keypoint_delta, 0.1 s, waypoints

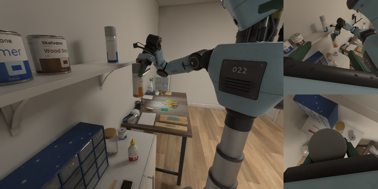R -27 136 738, -47 85 -25, -46 1 89, 65. L 251 -118 332, -56 22 80, 79 43 44, 110. Camera 708, 0 34 94, 100 1 0

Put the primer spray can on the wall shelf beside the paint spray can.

R501398505487500516505499503 L500500500
